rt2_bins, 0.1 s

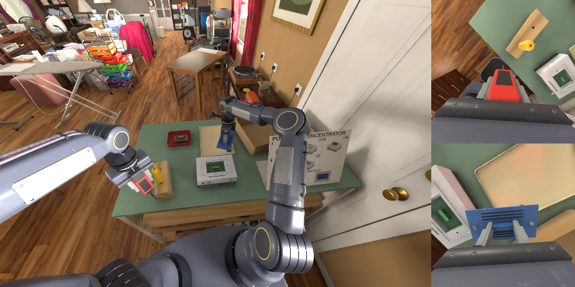R 602 -215 139, 0 0 -100, 88 -48 1, 43. L 331 176 275, 0 0 -100, 57 -82 0, 42. Base. Camera 41 -11 737, 65 -16 -74, -24 -97 0

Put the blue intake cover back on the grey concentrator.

0 122 132 128 128 128 114 181 128 128 128 128 128 128 189 128 128 128
